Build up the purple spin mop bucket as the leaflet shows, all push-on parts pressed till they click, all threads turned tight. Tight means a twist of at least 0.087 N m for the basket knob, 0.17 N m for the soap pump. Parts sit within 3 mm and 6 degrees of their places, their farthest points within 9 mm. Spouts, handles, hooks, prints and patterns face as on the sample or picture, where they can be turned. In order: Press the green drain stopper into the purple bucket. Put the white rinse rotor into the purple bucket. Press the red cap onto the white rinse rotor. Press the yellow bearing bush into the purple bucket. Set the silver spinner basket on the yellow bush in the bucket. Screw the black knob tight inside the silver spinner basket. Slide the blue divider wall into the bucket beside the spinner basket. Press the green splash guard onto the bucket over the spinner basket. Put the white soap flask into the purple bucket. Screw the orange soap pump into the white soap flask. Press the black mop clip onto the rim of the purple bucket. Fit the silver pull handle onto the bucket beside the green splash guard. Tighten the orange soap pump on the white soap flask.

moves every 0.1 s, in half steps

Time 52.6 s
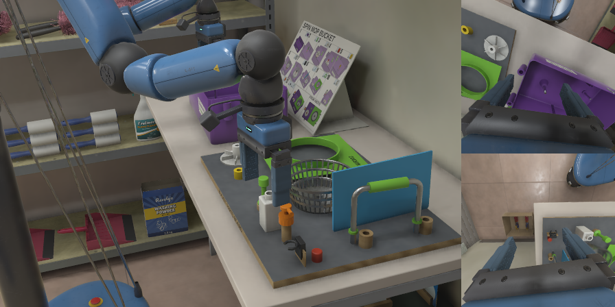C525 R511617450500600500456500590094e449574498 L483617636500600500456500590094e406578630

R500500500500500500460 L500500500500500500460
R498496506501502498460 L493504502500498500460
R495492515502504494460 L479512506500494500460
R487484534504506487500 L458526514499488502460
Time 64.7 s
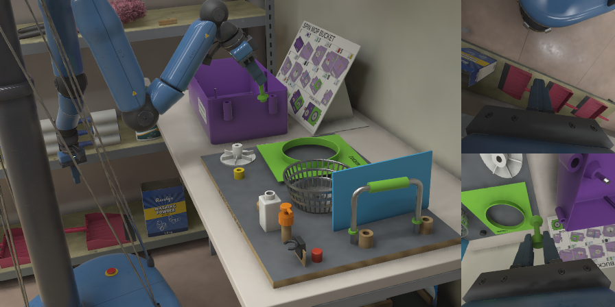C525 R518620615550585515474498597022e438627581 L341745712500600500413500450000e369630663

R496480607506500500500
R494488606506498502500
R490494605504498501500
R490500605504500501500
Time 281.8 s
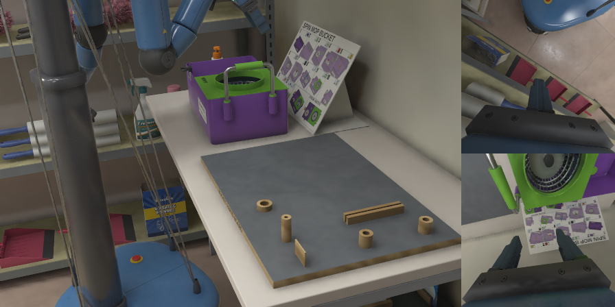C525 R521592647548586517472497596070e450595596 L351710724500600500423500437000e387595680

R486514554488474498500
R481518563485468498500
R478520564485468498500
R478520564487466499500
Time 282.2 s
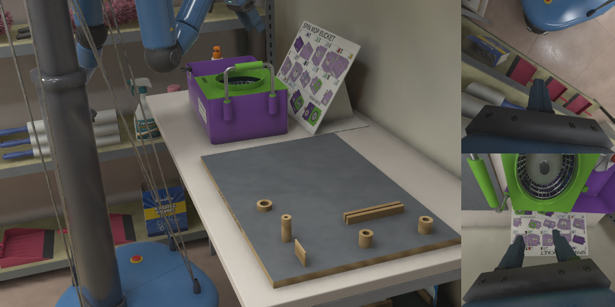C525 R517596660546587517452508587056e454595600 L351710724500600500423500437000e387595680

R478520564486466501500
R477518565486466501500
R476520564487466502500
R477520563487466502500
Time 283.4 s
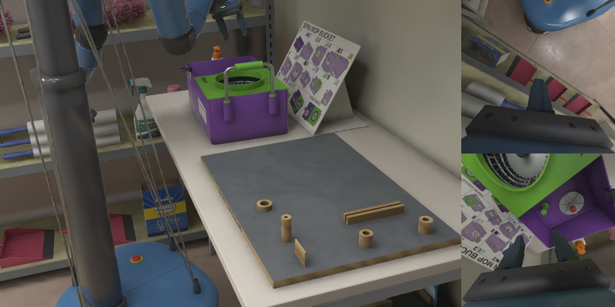C525 R501610702526595517405522523056e462590625 L351710724500600500423500437000e387595680

R475522557488466505500
R475520557490466506500
R475520557490466506500
R474522554489468508500
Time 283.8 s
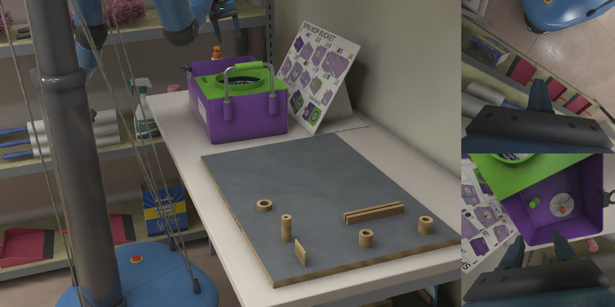C525 R496615715518597513402519495056e463586635 L351710724500600500423500437000e387595680

R474522554489468508500
R473520556489466508500
R474520554489466508500
R474520554491466509500
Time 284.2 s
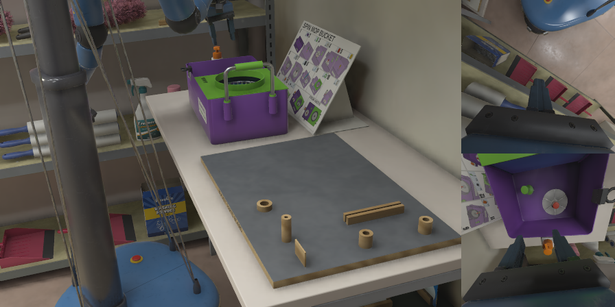C525 R490620727509599508406511469056e464579647 L351710724500600500423500437000e387595680

R475520553491466509500
R476516551491468509500
R478514547492472507500
R482510536494480506500
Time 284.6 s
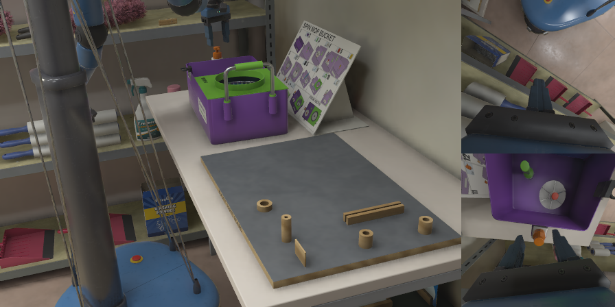C525 R485624739502600501416502446056e466568660 L351710724500600500423500437000e387595680

R488506521497488505500
R495502509499494502500
hold
hold
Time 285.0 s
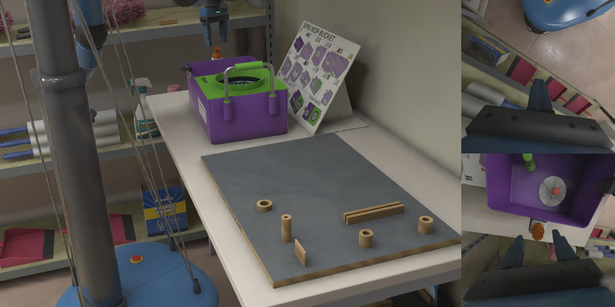C525 R483625742500600500419500441056e466564664 L351711724500600500423500437000e387595680

hold
hold
hold
hold
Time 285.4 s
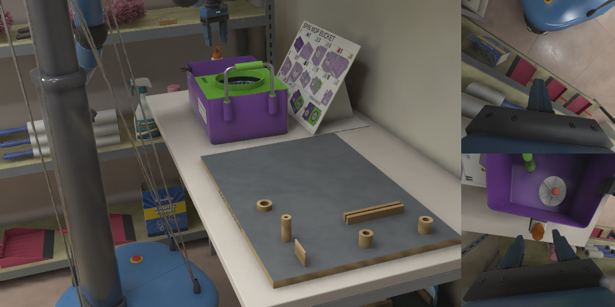C525 R483625741500600500419500441056e466565663 L351711724500600500423500437000e387595680

R500506500
R500514500
R501524498
R499532497
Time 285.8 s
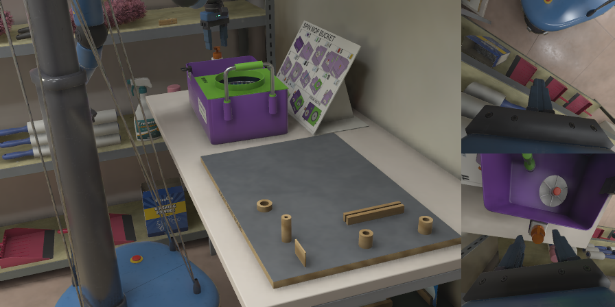C525 R483629741500600500419500441056e466564664 L351710724500600500423500437000e387595680

R498536499
R499534502500498500484
R500526500
R500516500502500501500
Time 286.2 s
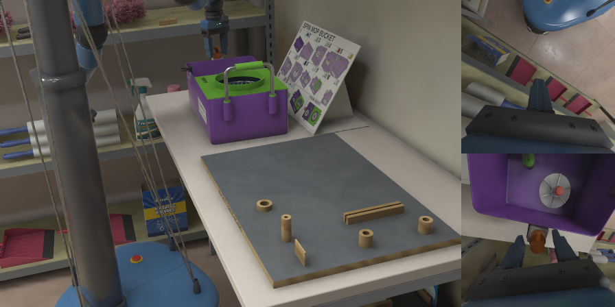C525 R483636741500600500420500441048e466563665 L351711724500600500423500437000e387595680

hold
hold
R501500498500500500486
hold
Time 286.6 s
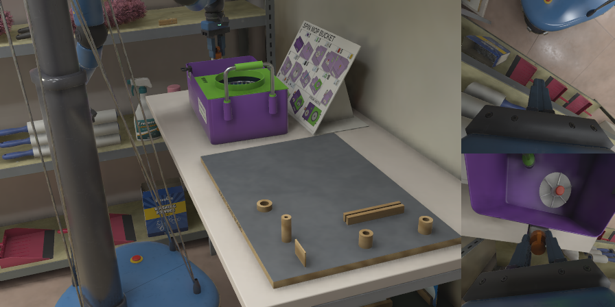C525 R483636741500600500419500441031e466563664 L351710724500600500423500437000e387595680

R500500500
hold
R500500500500502500500
R500500500500510500500
R500500500500518500500
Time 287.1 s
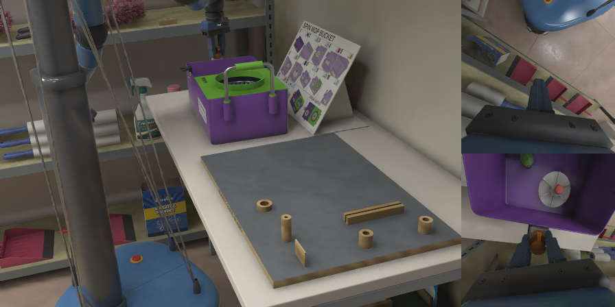C525 R483636742500600500417500445031e466563665 L351711724500600500423500437000e387595680

R498500499500522500500
R499500497500522500500
R499500497500514500500
hold
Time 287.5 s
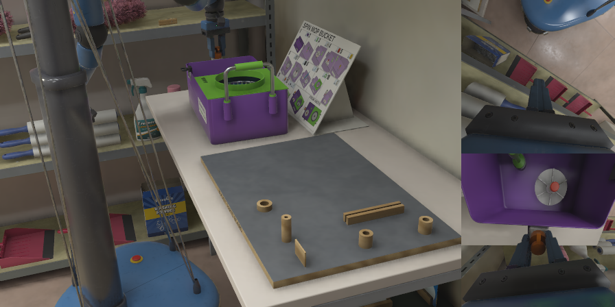C525 R483636742500600500411500454031e466563664 L351711724500600500423500437000e387595680

hold
R498500499498512499500
R498500499498518499500
R499500497500514500500
